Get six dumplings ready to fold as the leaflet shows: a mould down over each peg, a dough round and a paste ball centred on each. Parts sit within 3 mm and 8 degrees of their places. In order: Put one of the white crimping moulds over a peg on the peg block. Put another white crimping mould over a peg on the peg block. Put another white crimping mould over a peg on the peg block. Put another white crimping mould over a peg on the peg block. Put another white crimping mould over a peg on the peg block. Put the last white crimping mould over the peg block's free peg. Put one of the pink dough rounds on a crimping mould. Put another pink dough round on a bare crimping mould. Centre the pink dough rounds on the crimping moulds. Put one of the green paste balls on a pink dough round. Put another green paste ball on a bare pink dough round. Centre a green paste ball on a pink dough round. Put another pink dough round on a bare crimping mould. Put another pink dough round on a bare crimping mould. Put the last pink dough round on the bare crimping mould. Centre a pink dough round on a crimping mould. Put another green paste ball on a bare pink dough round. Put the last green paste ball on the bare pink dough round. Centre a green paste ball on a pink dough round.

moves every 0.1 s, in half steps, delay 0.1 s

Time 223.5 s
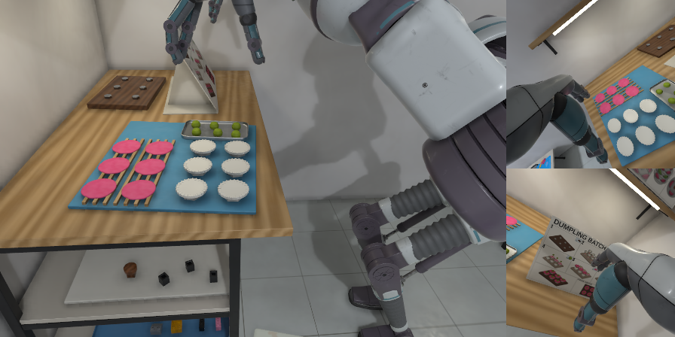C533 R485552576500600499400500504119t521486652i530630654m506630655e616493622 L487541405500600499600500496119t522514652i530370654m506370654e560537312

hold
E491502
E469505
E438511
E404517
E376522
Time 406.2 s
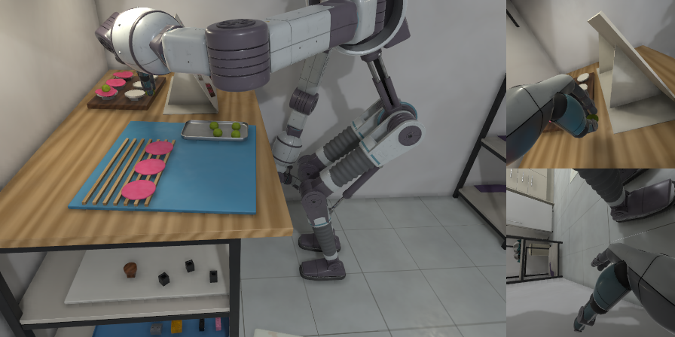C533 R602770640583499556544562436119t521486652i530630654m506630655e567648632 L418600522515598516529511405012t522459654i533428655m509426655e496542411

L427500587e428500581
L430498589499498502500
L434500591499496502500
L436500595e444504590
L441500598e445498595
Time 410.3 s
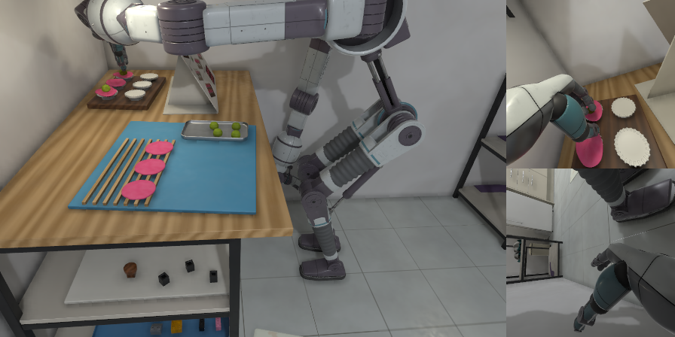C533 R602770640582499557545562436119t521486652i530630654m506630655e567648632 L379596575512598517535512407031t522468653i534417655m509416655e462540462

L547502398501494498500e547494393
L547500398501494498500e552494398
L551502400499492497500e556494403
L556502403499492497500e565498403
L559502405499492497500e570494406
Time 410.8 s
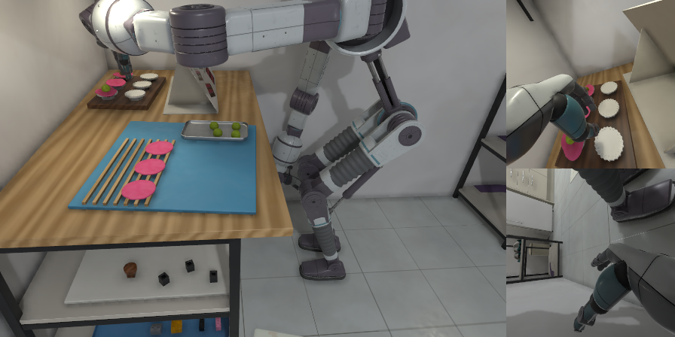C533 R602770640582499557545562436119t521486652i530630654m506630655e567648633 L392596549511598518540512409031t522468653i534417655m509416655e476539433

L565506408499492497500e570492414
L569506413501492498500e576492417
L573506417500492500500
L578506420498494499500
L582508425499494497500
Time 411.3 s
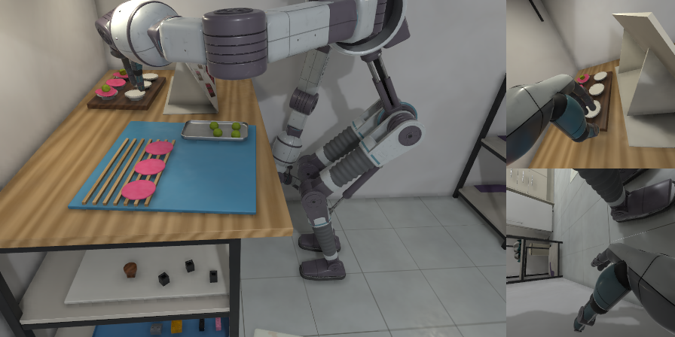C533 R602770640582499557545562436119t521486652i530630654m506630655e567648632 L412597522509598519549512414031t522468653i534417655m509416655e497537409

L584508431501492498500
L588510435501492498500e595492439
L591510437499492497500
L593508443499492497500
L596512445499492497500
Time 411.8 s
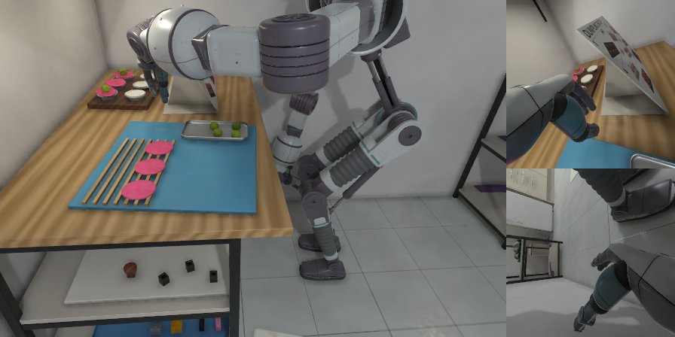C533 R602770640582499557545562436119t521486652i530630654m506630655e567648632 L435599504508598520555512417031t522468653i534417655m509416655e523536392

L598512446500494500500
L597512447500494500500
L594512448499492497500
L592512449499492497500
L577518459501494498500
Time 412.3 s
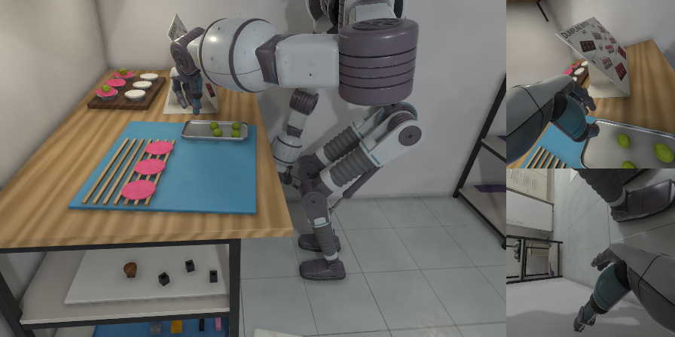C533 R602770640582499557545562436119t521486652i530630654m506630655e567648632 L461602490506598520561512422031t522468653i534417655m509416655e554535382

L555520469501496498500
L529522482499498497500
L508520493
hold
L500504500
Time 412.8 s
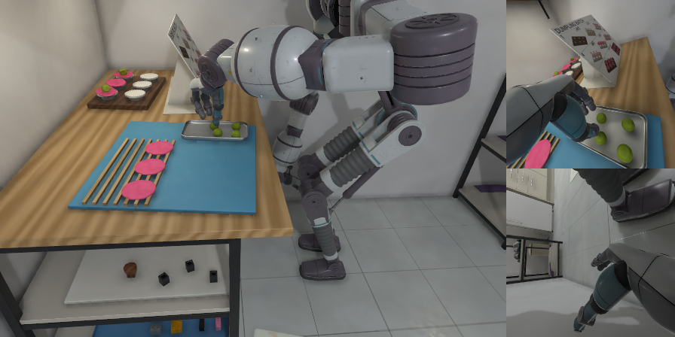C533 R602770640582500557545562436119t521486652i530630654m506630655e567648632 L474606484506598521564512424031t522468653i534417655m509416655e570533380

hold
hold
L501506510496486495500
L503512518492474491500
L505514524488470489500
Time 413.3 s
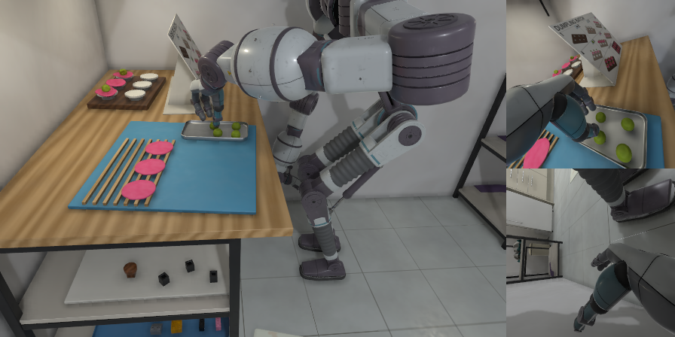C533 R602770640582499557545562436119t521486652i530630654m506630655e567648632 L474607484507598520565511425031t522468653i534417655m509416655e569533380

L504514521489470491500
L504520516493480496500
L504526509t500499500i500501500m500502500
L502522504
L502514501
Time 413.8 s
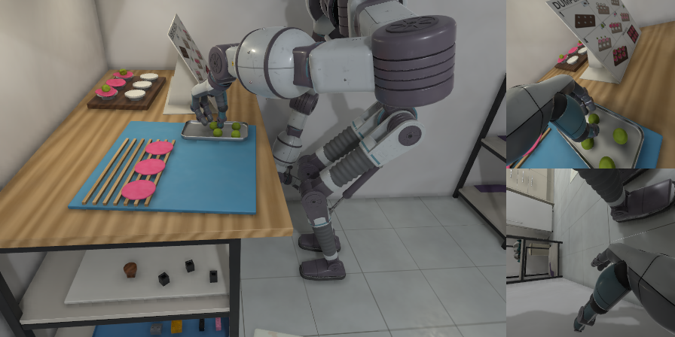C533 R602770640582500557545562436119t521486652i530630654m506630655e567648632 L476613489510598514580500441031t522468653i534417655m509416655e564534380

L502508501t500499500
hold
hold
Lt500498500i500503500m500501500
L501504498499500497500t500494500i500506500m500505500
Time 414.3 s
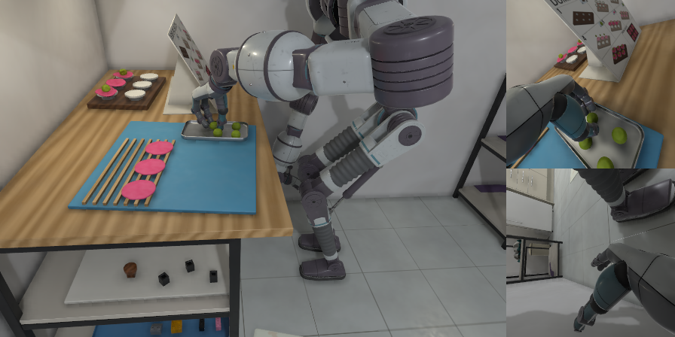C533 R602770640582499557545562436119t521486652i530630654m506630655e567648632 L476614489510598514580501441028t522466653i534418655m509418654e563535380

hold
hold
Lt500496499i500503499m500501500
Li500504499
hold
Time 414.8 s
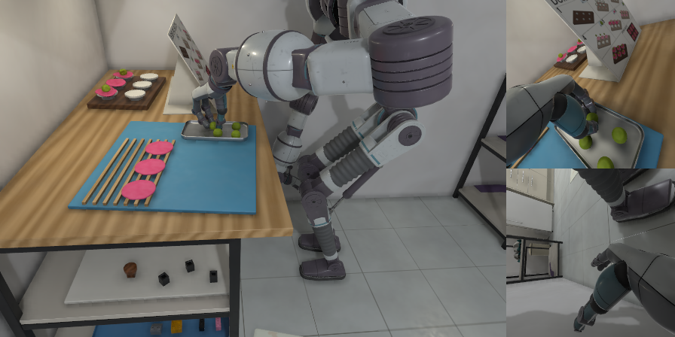C533 R602770640582499557545562436119t521486652i530630654m506630655e567648632 L476614489510598514581500441018t522461654i534423655m509423654e563535380

L502492501500506500500
L499478502500510500500
L489458507501516498500
L472448516501520498500
L442456536500520500500e416504514
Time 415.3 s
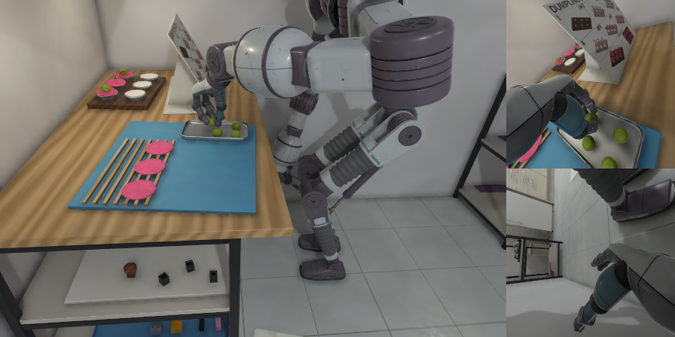C533 R602770640582499557545562436119t521486652i530630654m506630655e567648632 L475610489511598514576500435015t522460653i534425654m509423654e562534381

L416474551500520500500e381504526
L402484559500522500500e366502536
L401492561500520500500
L402490562500520500500
L405492561500520500500
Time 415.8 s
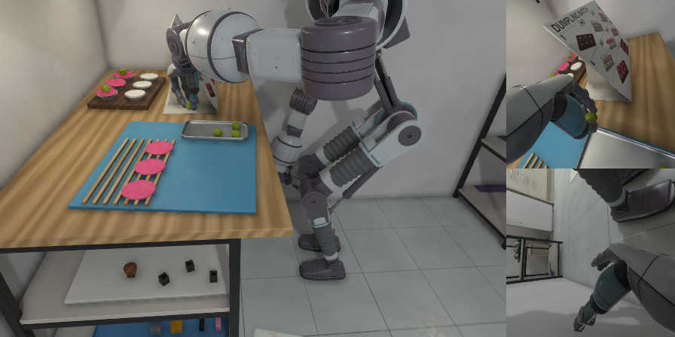C533 R602770640583500557545562436119t521486652i530630654m506630655e567648633 L454603501514598511562500422015t522460653i534426654m509423654e533536388

L405494561500520500500
L406494563501520503500e395506566
L407494566501520503500e398502573
L408494567499520502500e401504579
L412496569500516500500e409510582
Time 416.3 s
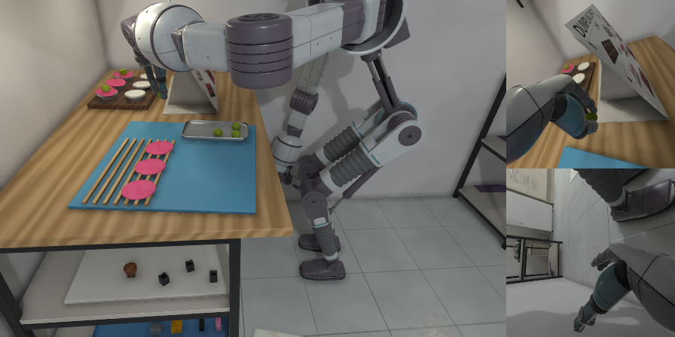C533 R602770640583499556544562436119t521486652i530630654m506630655e567648632 L428601518516598508546500411015t522460653i534426654m509423654e503538405

L412498572500512500500e417510584
L414498573e422506587
L415498576e432502586
Re502500501 L417498577e435502589
L418498578501500503500e439502594
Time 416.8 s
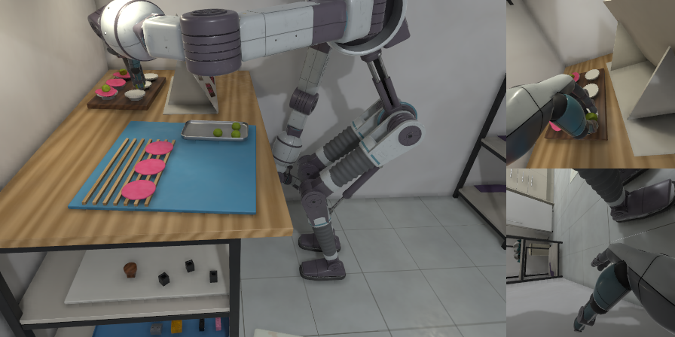C533 R602770640583500556544562436119t521486652i530630654m506630655e567648632 L404600537518598507537499407015t522459653i534426654m509423654e480540428

L418500578
L418498578
L422500575
L430504570e462502603
L443512555e471500587
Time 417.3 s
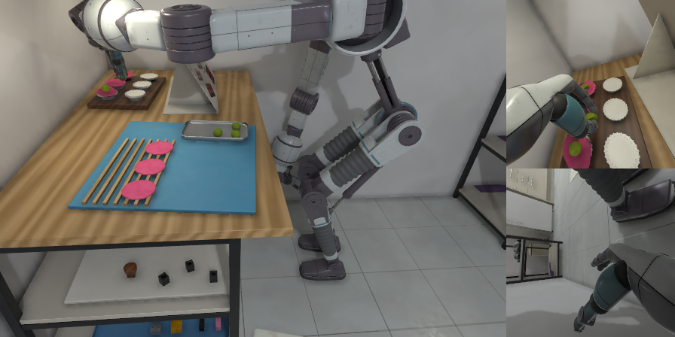C533 R602770640583500556544562436119t521486652i530630654m506630655e567648633 L382600557518598507537500407015t522459653i534426654m509423654e465542456

L460516537
L479516516
L494512503
hold
hold
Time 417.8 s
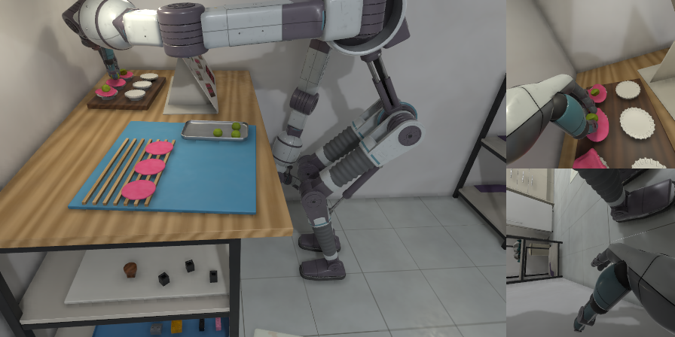C533 R602770640583500557544562436119t521486652i530630654m506630655e567648633 L373603566517598507537500407015t522459653i534426654m509423654e460543470

hold
hold
L500510500
L500518500
L500516500
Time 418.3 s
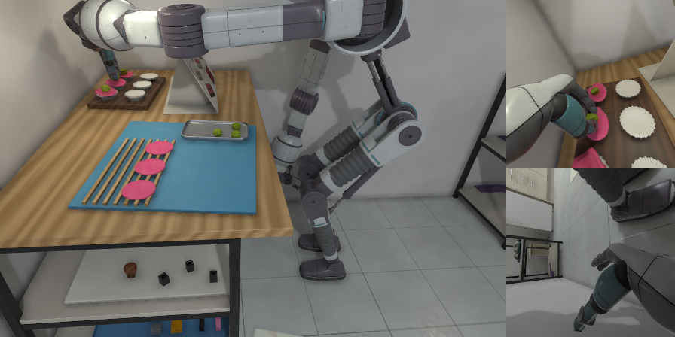C533 R602770640582499557545562436119t521486652i530630654m506630655e567648633 L373605566517598507537500407015t522459653i534426654m509423654e460544470

L500508500
Lt500501500i500498500m500499500
L500502500t500505500i500494500m500496500
Lt500508500i500491500m500494500
hold
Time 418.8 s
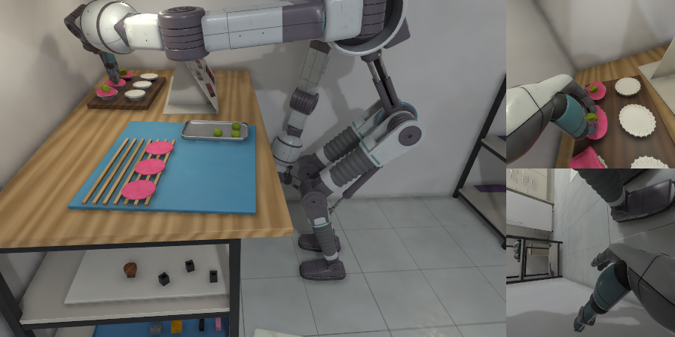C533 R602770640582499557545562436119t521486652i530630654m506630655e567648633 L373607566517598507537500407020t522462653i534422654m509420654e460545470

hold
L500498500
L502488501499500502500
L501474503497500505500
L499454506497500510500
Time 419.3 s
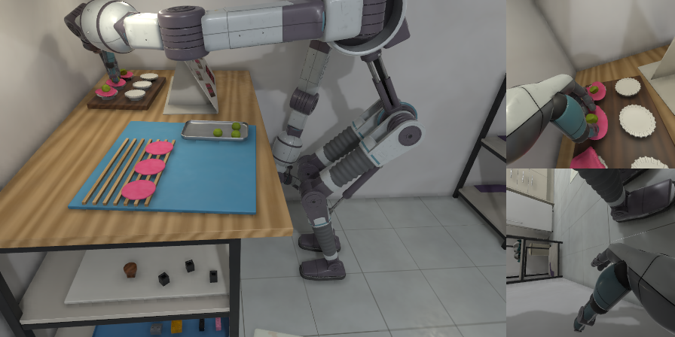C533 R602770640582499557545562436119t521486652i530630654m506630655e567648633 L373606566516598506537500407030t522467653i534417654m509417654e460545470

L494440515497500510500e497458501
L483430534497500510500
L471432555496500511500
L468454560494500510500
L471478555494500510500
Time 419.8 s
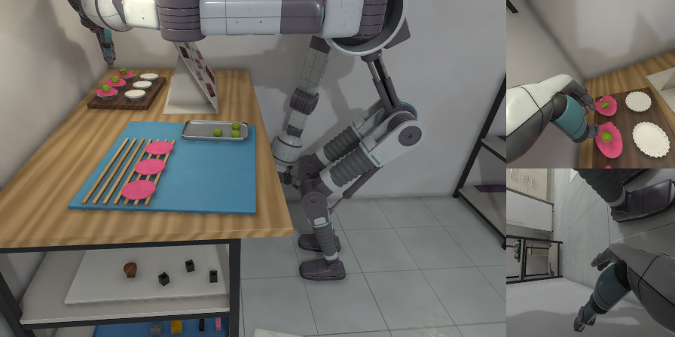C533 R602770640582499557545562436119t521486652i530630654m506630655e567648633 L369590573507600503537500407030t522467653i534417654m509417654e459535475

L479494536497500510500
L488500521498500508500
L494500506
hold
L500500500
